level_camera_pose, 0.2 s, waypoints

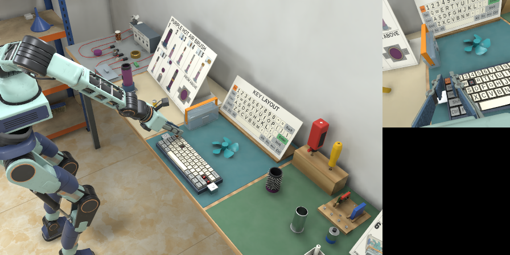R -57 997 1149, 56 74 39, 56 1 -83, 21. Base. Camera 1838, 0 65 76, 100 0 0
R486749537556574539556501417021 B500500500

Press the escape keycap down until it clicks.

R486750537556574539556501417007
